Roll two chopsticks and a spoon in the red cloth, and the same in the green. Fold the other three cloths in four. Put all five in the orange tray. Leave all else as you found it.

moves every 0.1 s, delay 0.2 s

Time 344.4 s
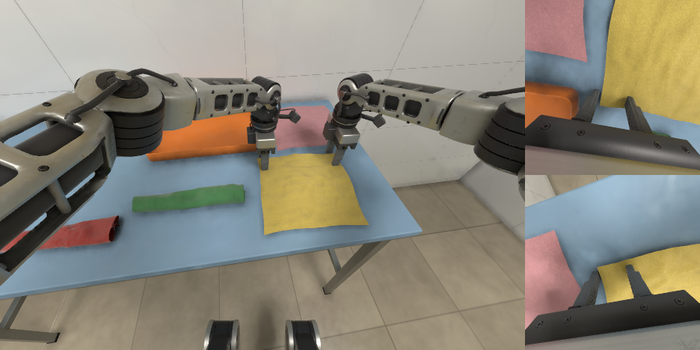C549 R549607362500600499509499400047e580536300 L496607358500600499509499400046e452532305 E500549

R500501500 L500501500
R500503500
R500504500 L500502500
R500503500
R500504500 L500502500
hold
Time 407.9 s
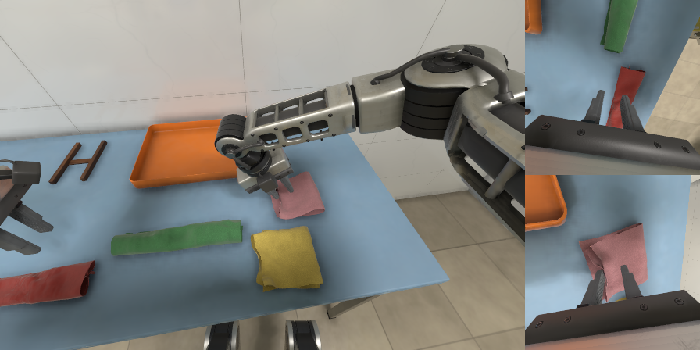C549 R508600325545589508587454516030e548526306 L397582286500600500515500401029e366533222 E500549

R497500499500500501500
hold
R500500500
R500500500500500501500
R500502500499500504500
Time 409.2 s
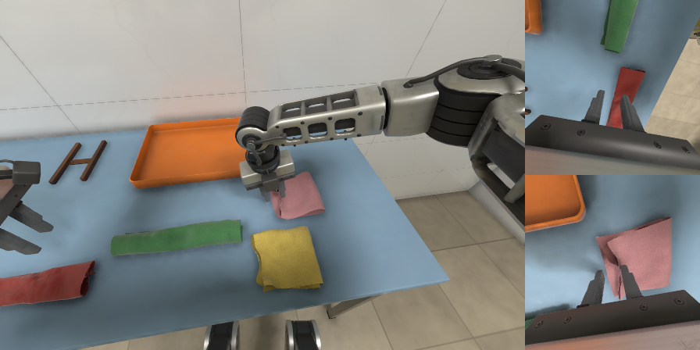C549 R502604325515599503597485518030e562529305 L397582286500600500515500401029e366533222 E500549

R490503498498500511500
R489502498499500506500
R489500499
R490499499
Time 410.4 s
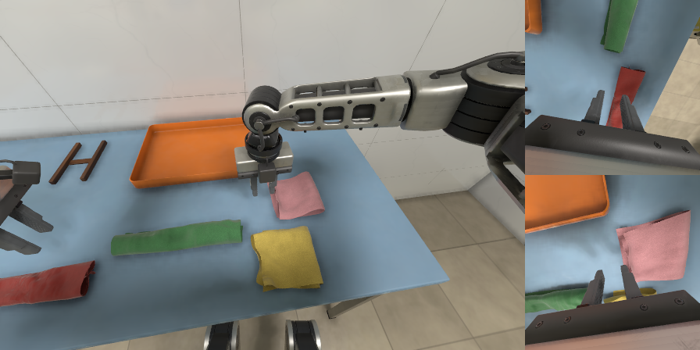C549 R496595322500600500598500518030e565527305 L397582286500600500515500401029e366533222 E500549

hold
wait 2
R500501499
hold
hold
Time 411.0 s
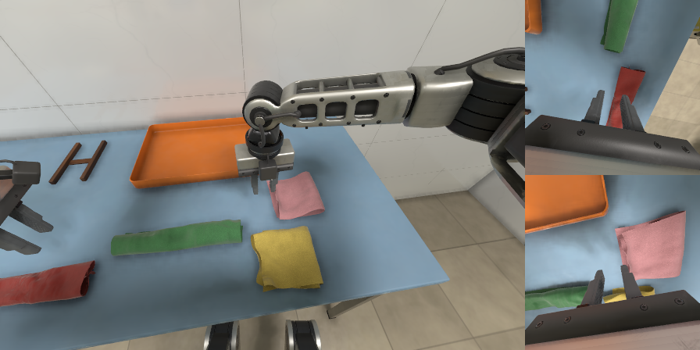C549 R496594322500600500598500518030e565526305 L397582286500600500515500401029e366533222 E500549

hold
R511495499501502500500
R523490498501503500500
R535485497500505500500
R543483495499507500500
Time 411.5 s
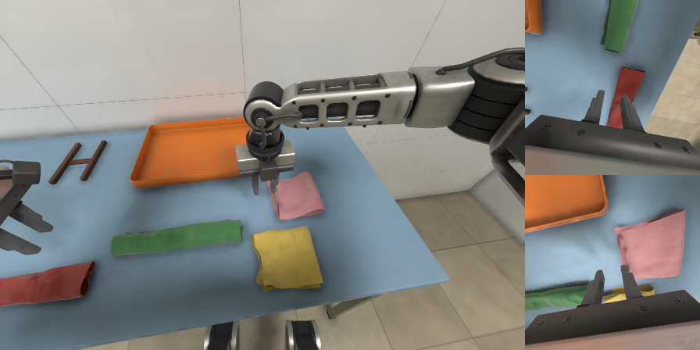C549 R499593322500600500599500516030e570525304 L397582286500600500515500401029e366533222 E500549

R547482494500508500500
R547484493500507500500e542487478
R547487492500507500500e540489475
R547489491499508499500e540494472
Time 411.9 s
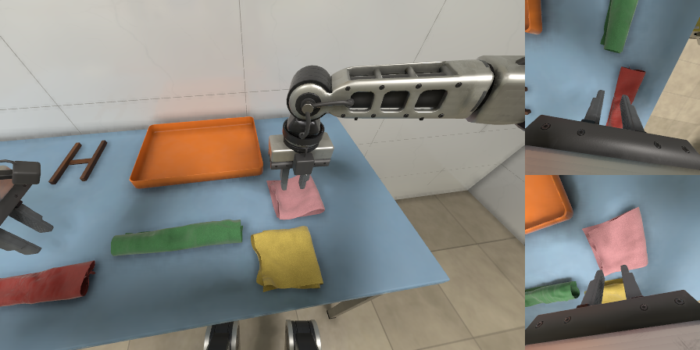C549 R515586320500600500600500508030e583522298 L397582286500600500515500401029e366533222 E500549

R547491490499509499500
R547493489500511500500
R547494488500512500500
R547495487499513499500
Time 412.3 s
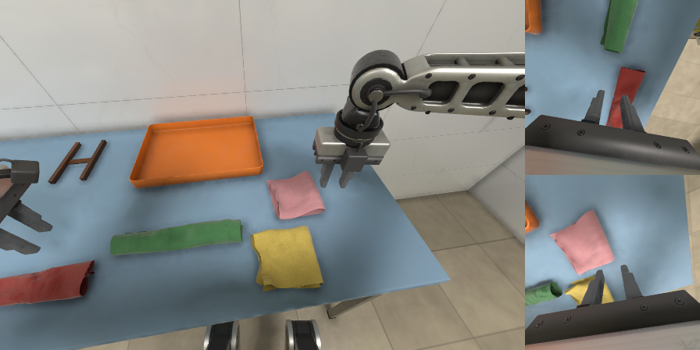C549 R535581316500600500600500496030e600519287 L397582286500600500515500401029e366533222 E500549

R547496486499513499500
R547497485500514500500
R548497485500514500500
R548497484500513499500
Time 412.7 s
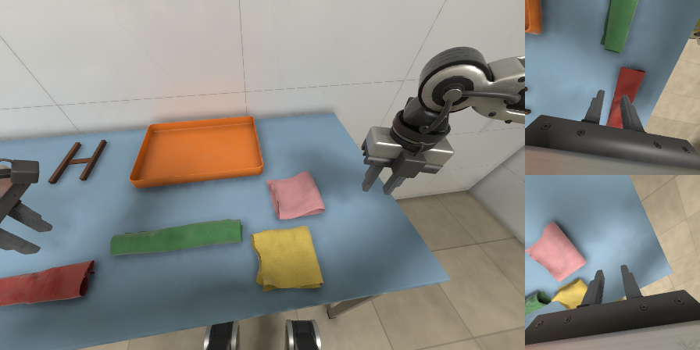C549 R555579310500600500597500477030e615520269 L397582286500600500515500401029e366533222 E500549

R547498483500513499500
R545498482500513500500
R537499485500510500500
R526500490499507500500
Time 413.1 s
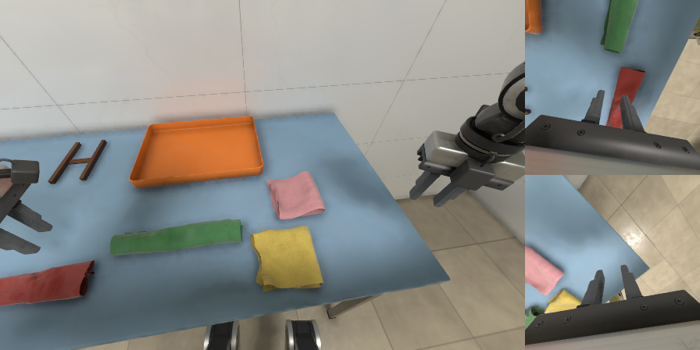C549 R578577302500600500590500456030e624524244 L397582286500600500515500401029e366533222 E500549

R513500495499504499500
hold
hold
hold
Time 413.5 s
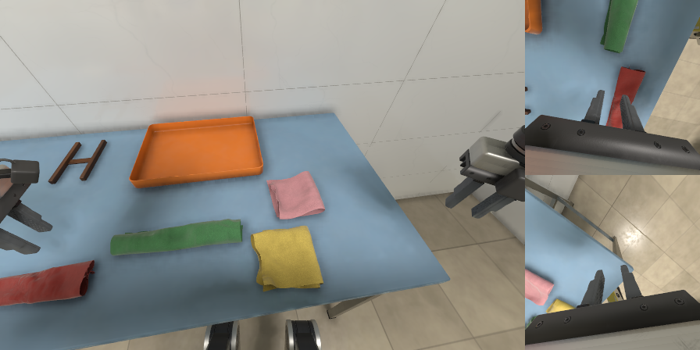C549 R588577299500600500585500448030e625525237 L397582286500600500515500401029e366533222 E500549

hold
L491500498500496500500
L482500495500492500500
L472500492500487500500
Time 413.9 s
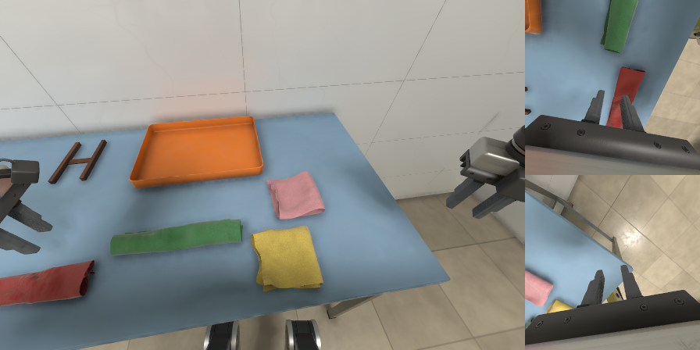C549 R588577299500600500585500448030e625525237 L396582286500600500517500401029e366533221 E500549

L466500491500484500500
L463501490500483500500
L463501490500483500503
L464501490500483500500e506508487
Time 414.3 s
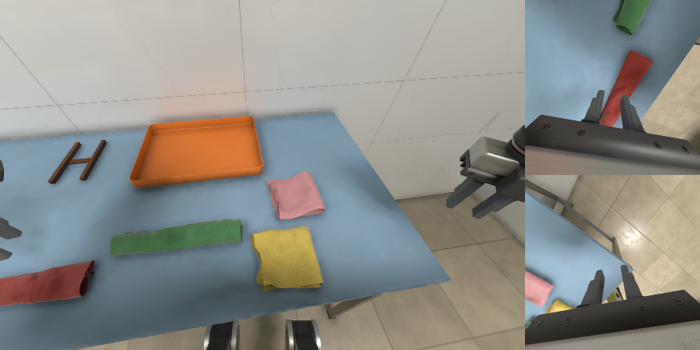C549 R587577299500600500585500448030e625525237 L384582283500600500535500406029e368536214 E500549

L464501490500484500500e505507491
L464501490500484500500e504505492
L464501490499483501500e503504493
L465501490500483501500e502499495
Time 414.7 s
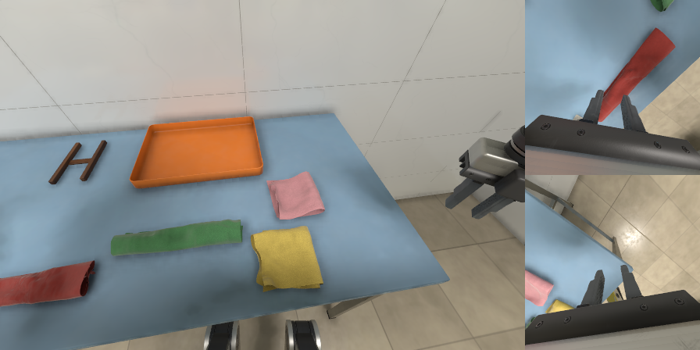C549 R587577299500600500585500448030e625525237 L367583278501600500559499419032e370539207 E500549

L465502490500483500503e501494494
L465502490500483500500e500493496
L465502490500484500500e499495500
L465502490499484500500e499498502
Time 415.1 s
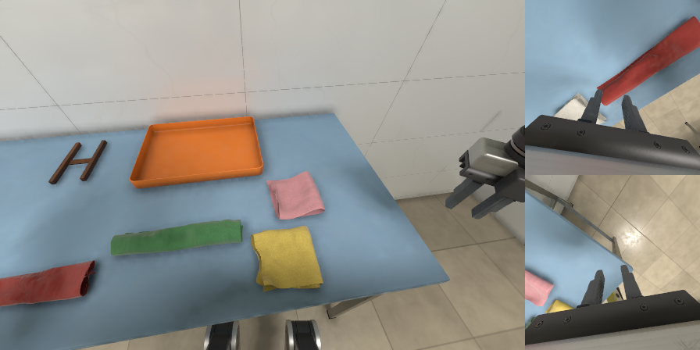C549 R587578299500600500585500448030e625525237 L353583274501600500576499435035e371539205 E500549

L464502489499483500500e498499505
L463504489500483500500e498499505
L463505488500483499500e497498507
L463505488500484499500e496497510
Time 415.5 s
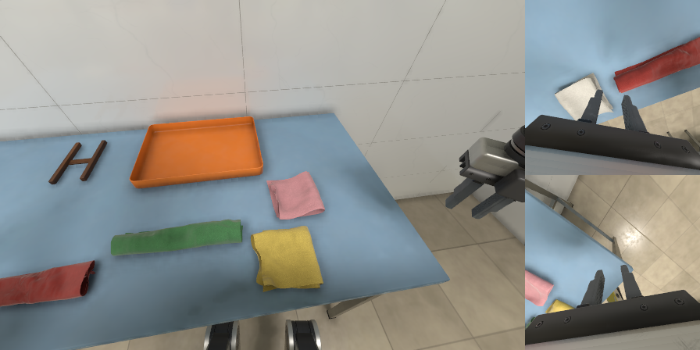C549 R587577299500600500585500448030e625525237 L338584270502600499589498455035e370537206 E500549

L464506489500484499500e495496513
L466507489499483500500e495495514
L468508490499483500500e495495516
L470509491500484499500e495496519
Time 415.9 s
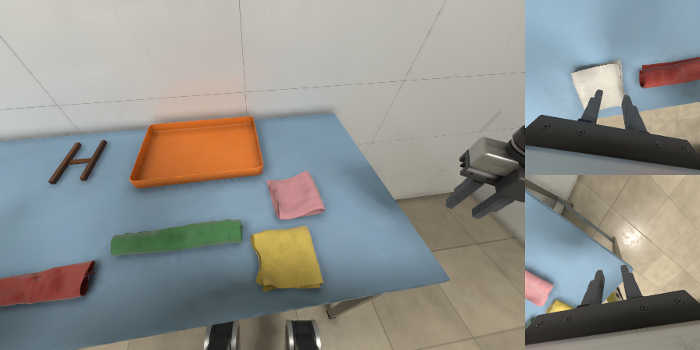C549 R588577299500600500585500448030e625525237 L321587264504600500598496482035e368535212 E500549

L473510493500484499500
L477513494499485499500
L481516495499488499500
L486515496500492499500
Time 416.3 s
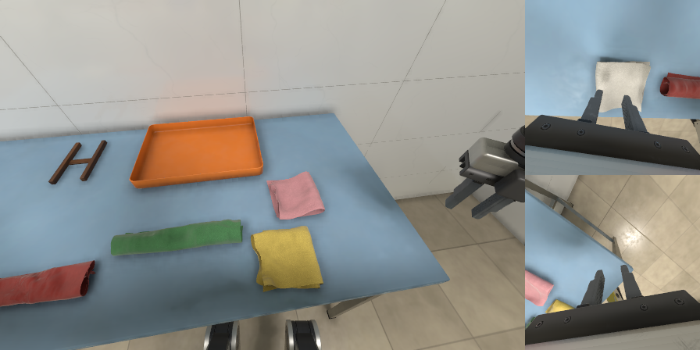C549 R588578299500600500585500448030e625525237 L310591261506600501600494503035e367534219 E500549

L490511497500495500500
L495506499500497500500
L498502500
hold
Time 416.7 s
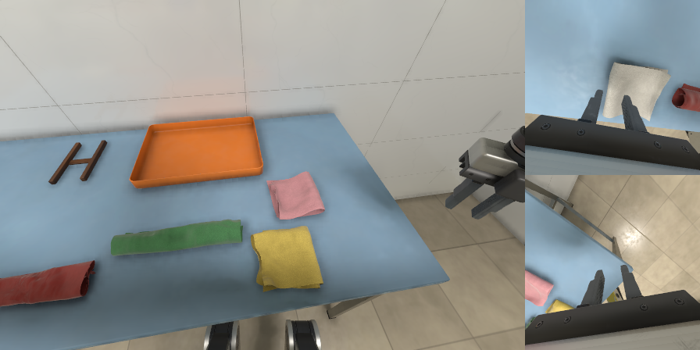C549 R588578299500600500585500448030e625525237 L305596259507600501599492514035e365531228 E500549

hold
L501505499
L502510499
L502514499
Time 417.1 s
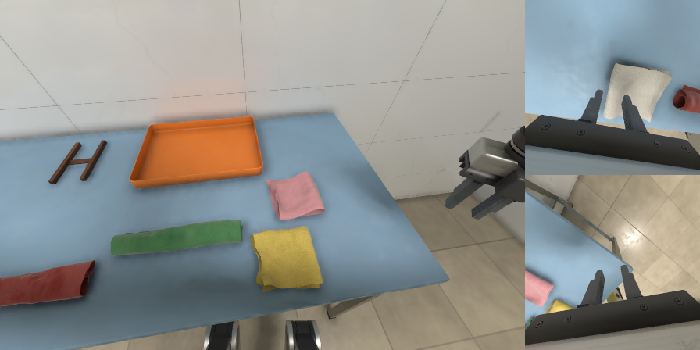C549 R587578299500600500585500448030e625525237 L304597260508600501599492515035e365531229 E500549

L502515500e500496503
L501514500
L500512500
L500507501
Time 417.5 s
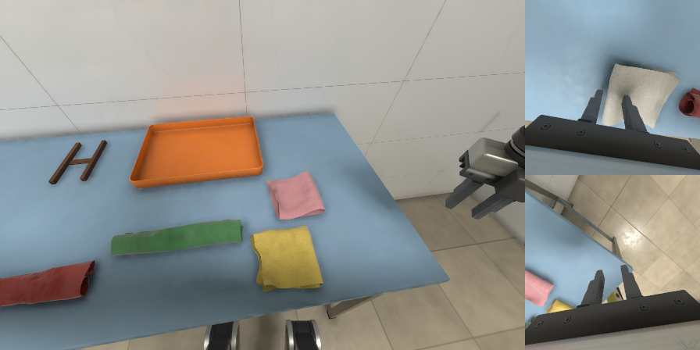C549 R587578299500600500585500448030e625525237 L305604259508600501599492515035e365530231 E500549

L500504500
hold
hold
hold
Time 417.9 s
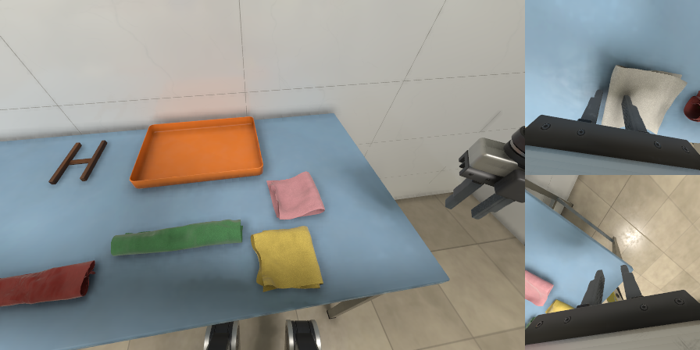C549 R587578299500600500585500448030e625525237 L305606259508600501599492515035e365530232 E500549

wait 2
L500501500
hold
L500501500
L500501500
hold
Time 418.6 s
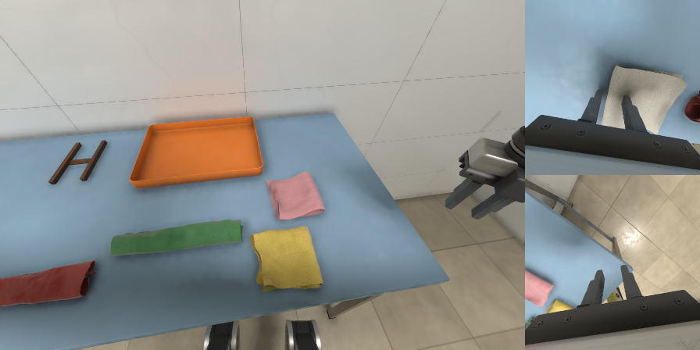C549 R587578299500600500585500448030e625525237 L305606259508600501599492515035e365530233 E500549

hold
L500501500
hold
hold
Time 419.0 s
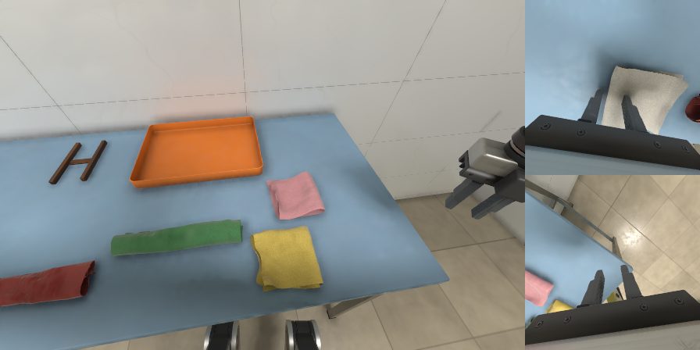C549 R587578299500600500585500448030e625525237 L305606259508600501599492515035e365530233 E500549

L500501500500500500496
L501501501
L502501501500500500496
L503501501
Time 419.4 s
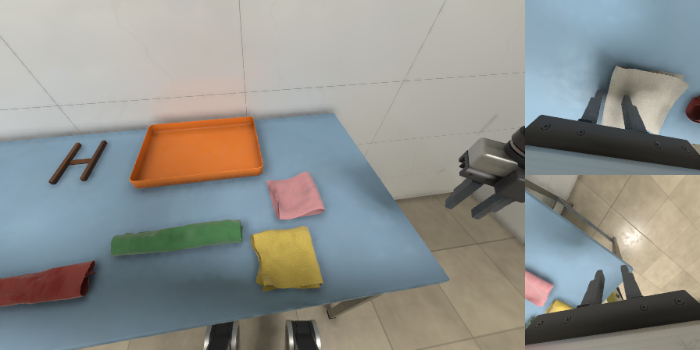C549 R587578299500600500585500448030e625525237 L305607259507600501599492515031e365530233 E500549

L503501500500500500495
L504501500
L503501500500500500496
L503501500
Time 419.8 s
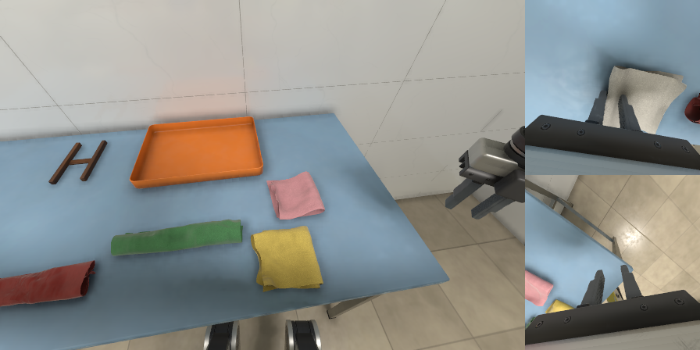C549 R587578299500600500585500448030e625525237 L306607260507600501599493515022e365530231 E500549

L502501500
hold
L501502500
hold
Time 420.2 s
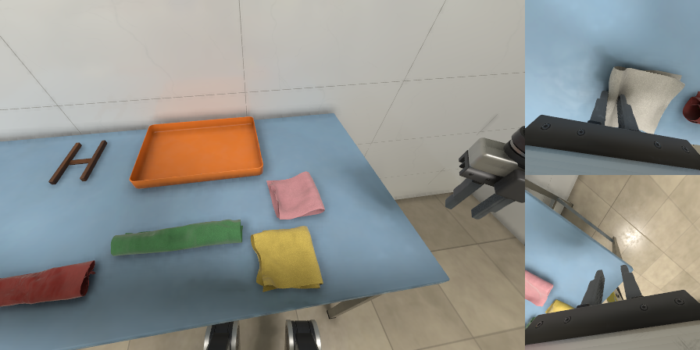C549 R587578299500600500585500448030e625525237 L307607260507600501599493515018e365531228 E500549

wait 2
L500502499500500500496
L501502500
L502502500500500500495
L502502500500500500496
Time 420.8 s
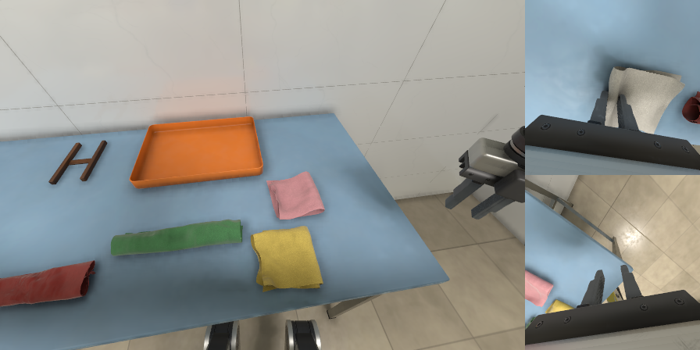C549 R587578299500600500585500448030e625525237 L307607260507600501599493515017e365531228 E500549

L503502500500500500495
hold
L502502500
L503502500
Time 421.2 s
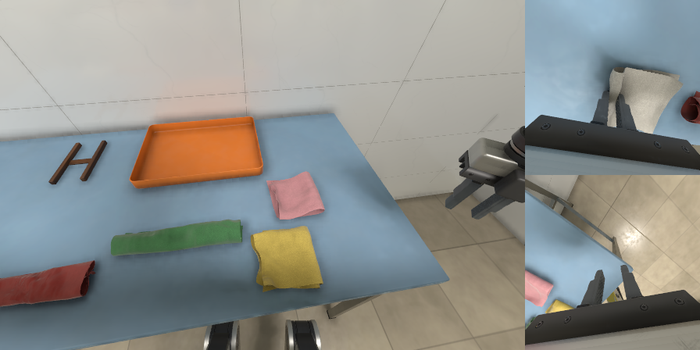C549 R587578299500600500585500448030e625525237 L308607260507600501599493515013e365531226 E500549

hold
hold
hold
hold
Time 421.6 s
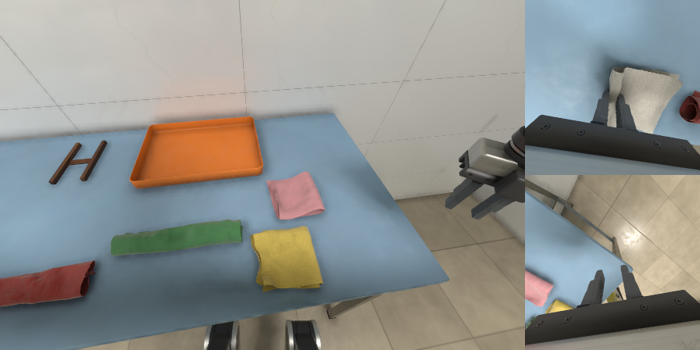C549 R587578299500600500585500448030e625525237 L309607260507600501599493515013e365531225 E500549

L501503500
hold
hold
L500502499
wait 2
L501499500
L501495500
R500500500 L501489500500500501500
L502483500
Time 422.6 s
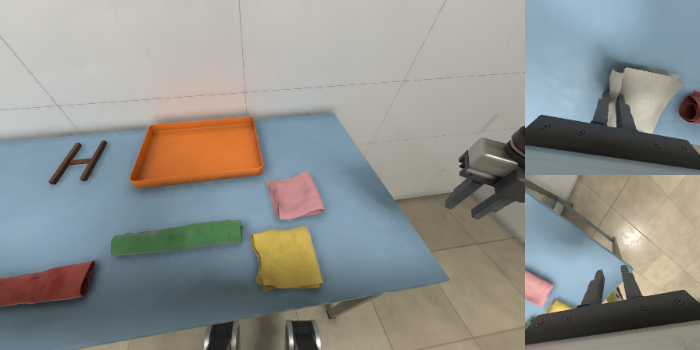C549 R587578299500600500585500448030e625525237 L309606260507600501599493515013e365531224 E500549

L502478501499501502500
L503473502499501502500
L506468503500502502500
L508464503500502502500e503501486
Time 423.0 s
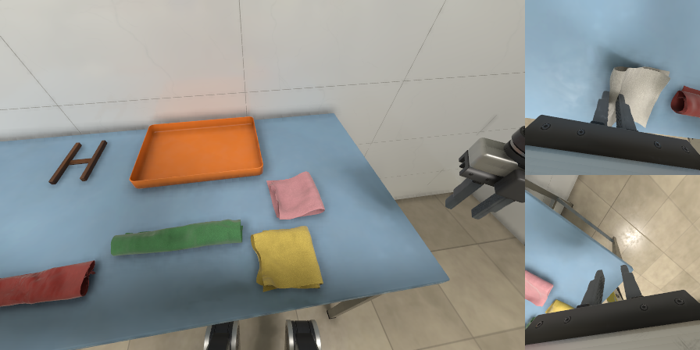C549 R588578299500600500585500448030e625525237 L310598260505600500599495514013e366531219 E500549

L509463504499501502500e502500490
L511465506499501502500e501500494
L514471508500504501500
L516475513502508501500
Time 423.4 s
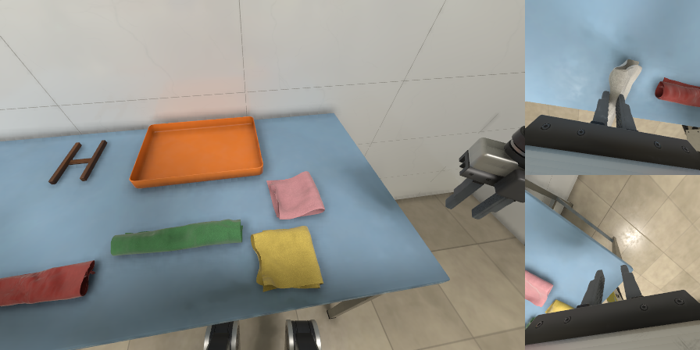C549 R588577299500600500585500448030e625525237 L313584262502600500599498512013e367530214 E500549

L519478521503511501500
L523480530503514501500
L527483538503515501497
L529485542503514501497
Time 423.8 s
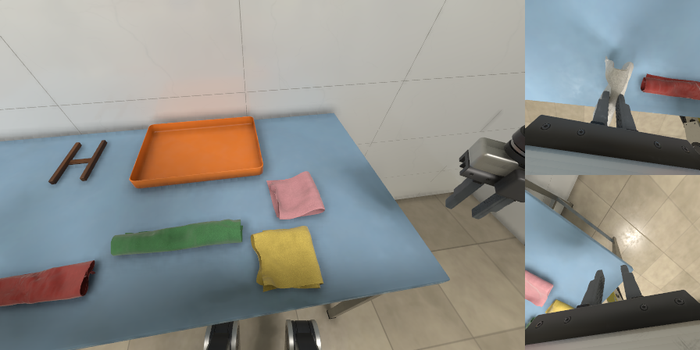C549 R588577299500600500585500448030e625525237 L320573267499600502600501502011e368530213 E500549

L529489541504514501500
L529493539504514501497
L529497537504514502500
L530498536504513502500
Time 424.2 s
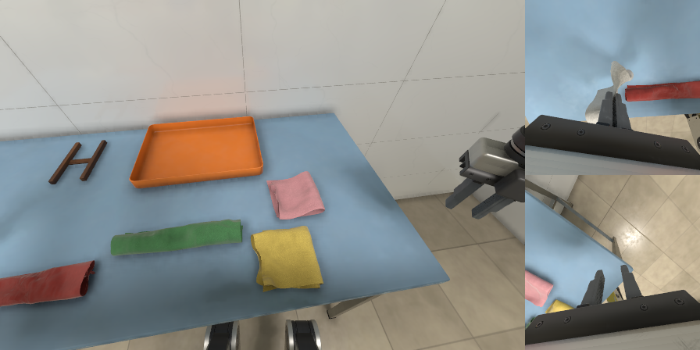C549 R588577299500600500585500448030e625525237 L332566284498600507598503480003e366528218 E500549

L531499535504513503504
L531499535504513503500
L532499535504513503500
L533499535504513502500
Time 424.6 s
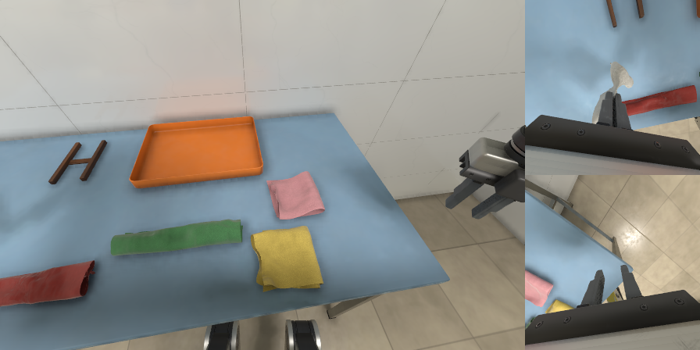C549 R588577299500600500585500448030e625525237 L345565300497599513592508461002e365527224 E500549

L534499535504513503500
L534499536504513503500
L535499536504513503500
L534500534504513503500
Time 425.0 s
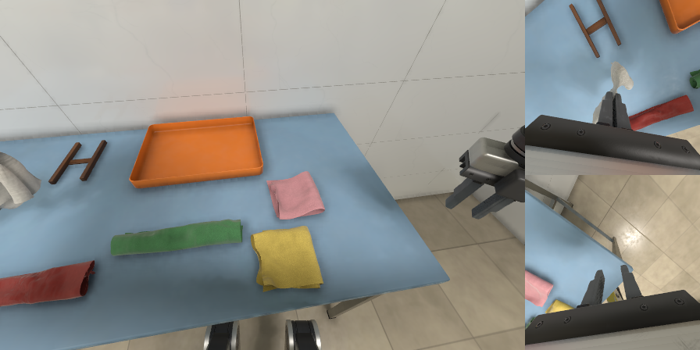C549 R588577299500600500585500448030e625525237 L359565315496598520582515445002e365525233 E500549

L528500527504510502500
L520499519503507501500
L510499509
L503500503
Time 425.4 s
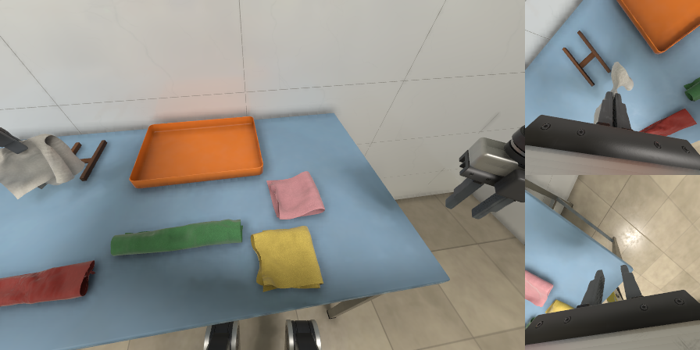C549 R588578299500600500585500448030e625525237 L373565329496597526570521432002e366524244 E500549

hold
hold
L500500500500501500500
hold
L499500500500500500500
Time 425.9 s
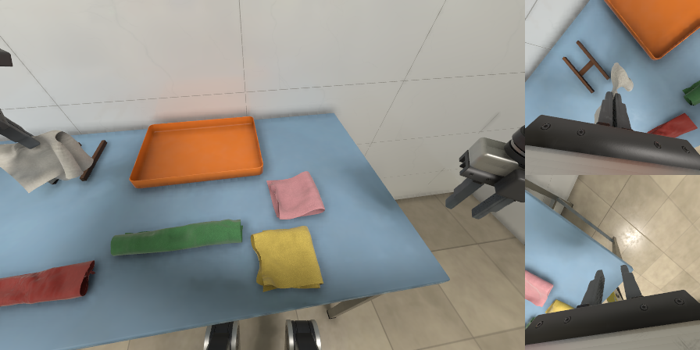C549 R588577299500600500585500448030e625525237 L376565331496596527568522431002e366524246 E500549

hold
hold
hold
L509500508501503501500
L518500518502506503500
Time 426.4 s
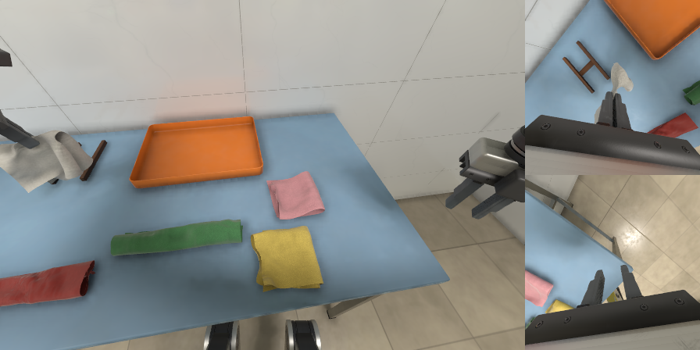C549 R588577299500600500585500448030e625525237 L376565331496596527568522430002e366524246 E500549

L526500528504508505500
L530500533505510505500
L532500535505511505500
L531501535505512505500
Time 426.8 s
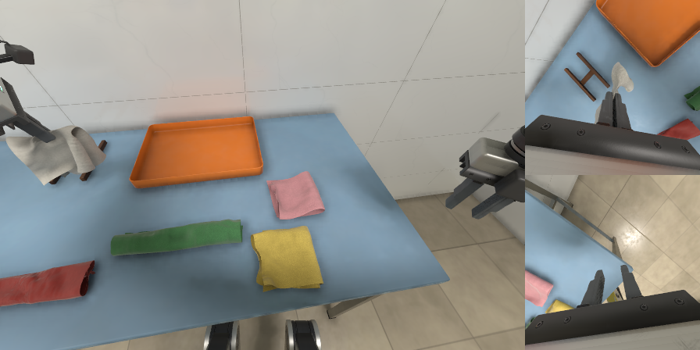C549 R588577299500600500585500448030e625525237 L384565340494595531560528425002e369524255 E500549

L530502535506512505500
L528502534506511505500
L526501532506511506500
L525502531505511506500
